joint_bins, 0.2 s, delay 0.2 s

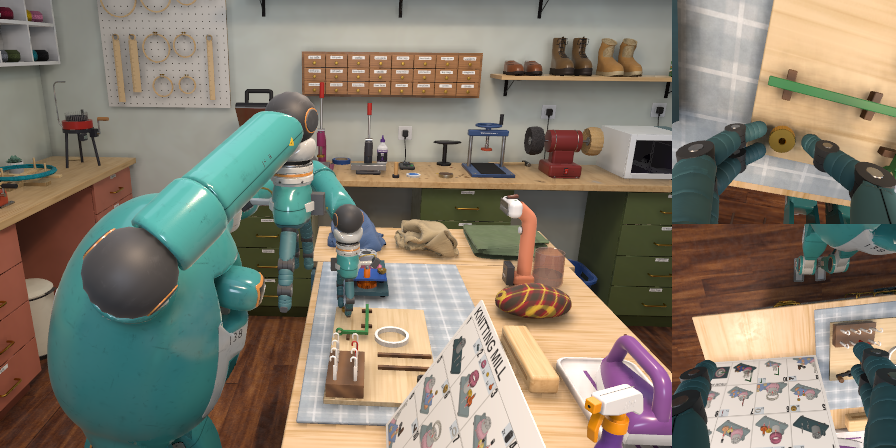R joints 119 88 -59 117 130 -112 -23, 307 -257 1218, 0 0 -100, 0 100 0, 126, tips 0 -75 146, 12 74 147, -12 74 147. L joints 85 85 -78 131 -89 76 -12, 351 263 919, 0 0 -100, 22 -98 0, 33, tips 0 25 145, 12 -24 146, -12 -25 146. Torso joints 468. Base. Camera 435 -989 1540, -9 95 -30, 100 9 1

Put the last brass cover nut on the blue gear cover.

128 128 128 128 128 128 128 255 128 128 128 128 128 128 128 128 128 128 128 128 128 128 128 128 45 128 127 128 128 129 128 128 129 128 128 128 128 128
